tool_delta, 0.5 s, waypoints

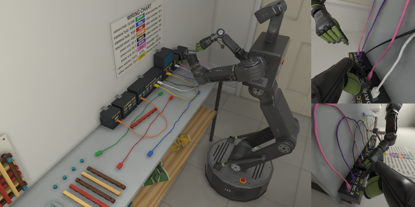R 317 962 1906, -70 61 37, -48 -2 -88, 10, tips 15 29 124, 15 64 125, 6 44 74, -10 40 66, -21 39 60. L 181 1008 1807, -62 68 40, -53 1 -85, 14, tips 15 -26 125, 15 -66 126, 6 -44 74, -10 -40 66, -21 -39 59. Base. Camera 1911, -1 62 78, 100 1 0

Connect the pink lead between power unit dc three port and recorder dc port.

R500500500500500500499t500500500i500501500m500499500r500500499l500500500 L525499489498487499499t499500500i500500500m500500500r500500500l500500500 B500500500
